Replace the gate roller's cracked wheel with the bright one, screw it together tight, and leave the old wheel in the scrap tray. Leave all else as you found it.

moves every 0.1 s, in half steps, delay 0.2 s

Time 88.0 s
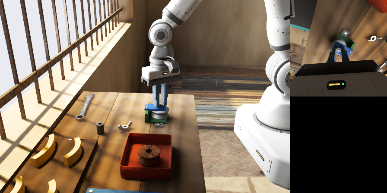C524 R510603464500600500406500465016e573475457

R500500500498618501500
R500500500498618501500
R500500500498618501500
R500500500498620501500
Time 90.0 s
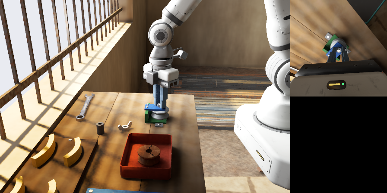C524 R510603464500600500557500418016e572475457

R500498500500516500500
hold
hold
hold
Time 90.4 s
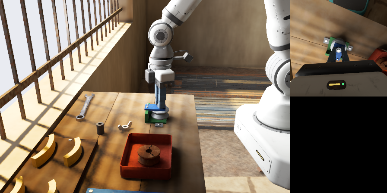C524 R510603464500600500530500405016e572475457

hold
hold
hold
hold
R500496500500500500510
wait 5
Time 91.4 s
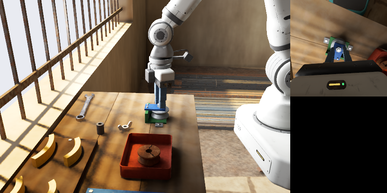C524 R510602464500600500530500405026e573475457

R500500500500472500500
R500500500500424500500
R500500500500394500500
R500500500500384500500
R500500500500382500500
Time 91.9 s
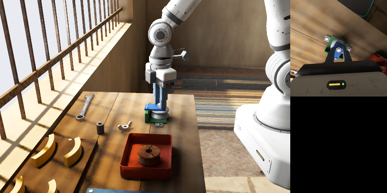C524 R510602464500600500554500416026e573475457

R500500500500382500500
R500500500500382500500
R500500500500380500500
R500500500500380500500
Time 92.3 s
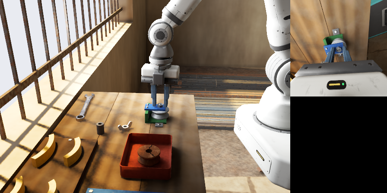C524 R510602464500600500599500489026e573475457

R501500502502382499500
R501500502502382499500
R500500500500382500500
R500500500500382500500
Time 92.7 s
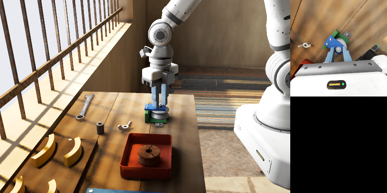C524 R510603464500600500578500563026e573475457

R500498500500382500500
R500498500500382500500
R500500500500382500500
R500500500502382499500
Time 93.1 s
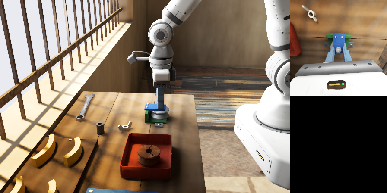C524 R510603464500600500499500600026e573475457

R500500500503382501500
R500500500500382500500
R502500499500382500500
R500500500500382500500
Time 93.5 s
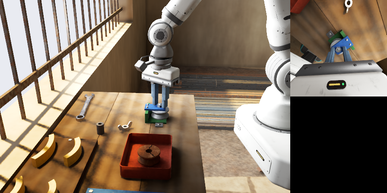C524 R510603464500600500415500553026e573475457

R500498500500380500500
R500498500500390500500
R500500500501406502500
R500500500501436502481
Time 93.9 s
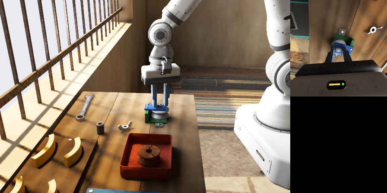C524 R510603464500600500406500466026e573475457

R500500500500472500500
hold
R500500500500500500500
hold
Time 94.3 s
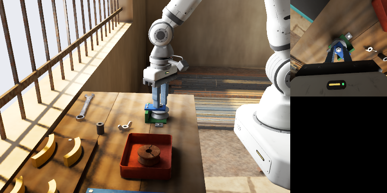C524 R510603464500600500433500426026e573475457

hold
R500500500500526500500
R500500500500570500500
R500500500500600500500
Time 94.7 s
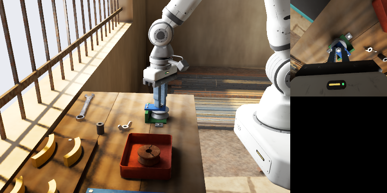C524 R510603464500600500433500426016e573475457

R500500500500610500500
R500500500500612500500
R500500500500614500500
R500500500498614501500
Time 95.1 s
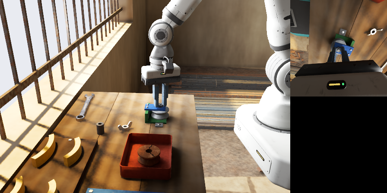C524 R510603464500600500401500483016e573475457

R500500500498612501500
R500500500498612501500
R500500500498612501500
R500500500498612501500
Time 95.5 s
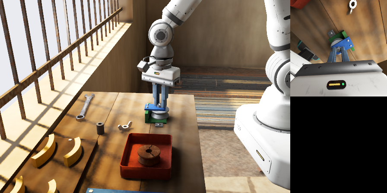C524 R510603464500600500423500563016e573475457

R500500500498612501500
R500500500498612501500
R500500500498614501500
R500500500498614501500
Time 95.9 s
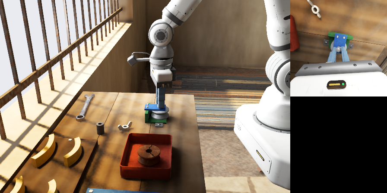C524 R510603464500600500496500600016e573475457

R500500500498612501500
R500500500498612501500
R500500500498612501500
R500500500499604503500
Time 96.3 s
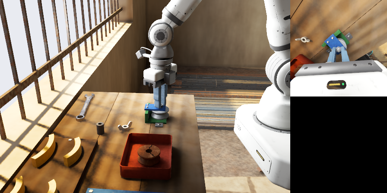C524 R510603464500600500573500568016e573475457

R500500500499592503500
R500500500500576500500
R500500500500560500500
R500500500500546500500
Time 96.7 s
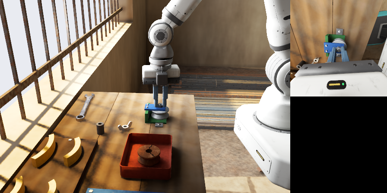C524 R510603464500600500600500497016e572475457

R500500500501534502500
R500500500501522502500
hold
R500500500500504500500
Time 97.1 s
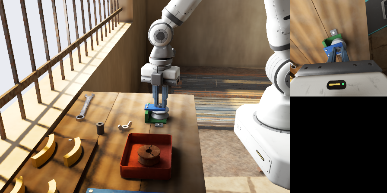C524 R510603464500600500592500462016e572475457

hold
hold
hold
R500500500498520501500
R500500500498536501500
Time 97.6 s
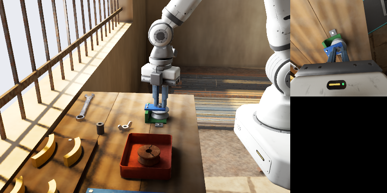C524 R510603464500600500591500458016e572475457

R500500500500538500500
R500500500500534500500
R500500500500522500500
hold
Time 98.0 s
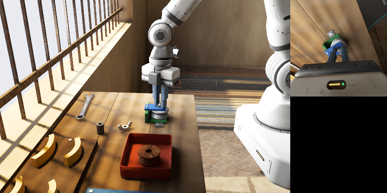C524 R510603464500600500580500441016e572475457

hold
hold
hold
R500500500501512502500
R500500500501520502500
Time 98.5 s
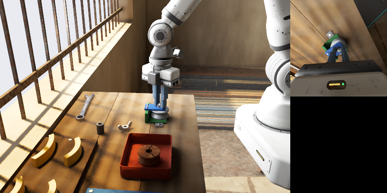C524 R510603464501600500577500436016e572475457

R500500500500522500500
R500500500500518500500
hold
hold
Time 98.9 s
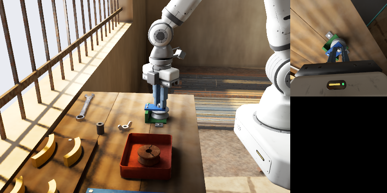C524 R510603464500600500571500430016e572475457

R500500500500508500500
hold
R500500500501506502514
hold
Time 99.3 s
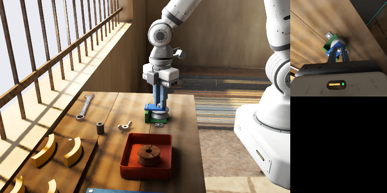C524 R510603464501600500569500428017e572475457

hold
R501498502500504500500
hold
R500500500
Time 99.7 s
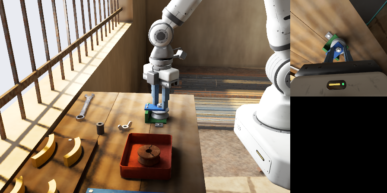C524 R510603464500600500568500427031e573475457

R500494500
R500480500
R500458500500500500530
R500438500
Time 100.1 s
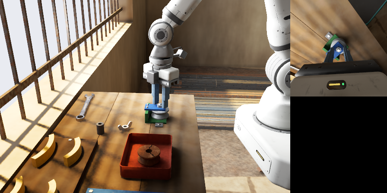C524 R510602464500600500568500426031e573475457

R500424500
R500416500
R502422499
R502434499
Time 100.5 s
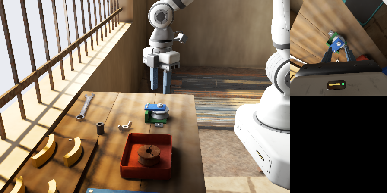C524 R510590464500600500568500426042e582472456

R500452500
R500470500
R498482501
hold
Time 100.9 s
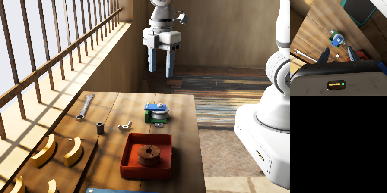C524 R510574464500600500568500426061e591471455

hold
hold
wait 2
R500502500
hold
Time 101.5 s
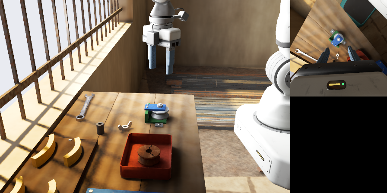C524 R510573464500600500568500426061e592471455

hold
hold
hold
hold
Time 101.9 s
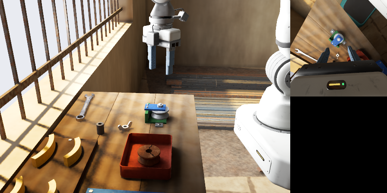C524 R510573464500600500568500426061e592471455

hold
hold
hold
hold
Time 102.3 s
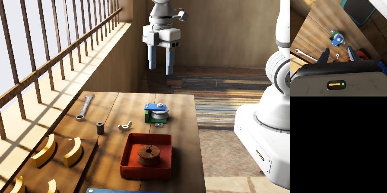C524 R510573464500600500568500426061e592471455

hold
hold
hold
hold
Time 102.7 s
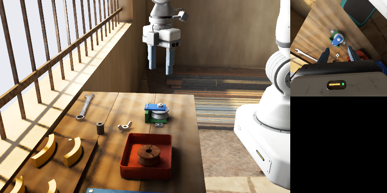C524 R510573464500600500568500426061e592471455

done
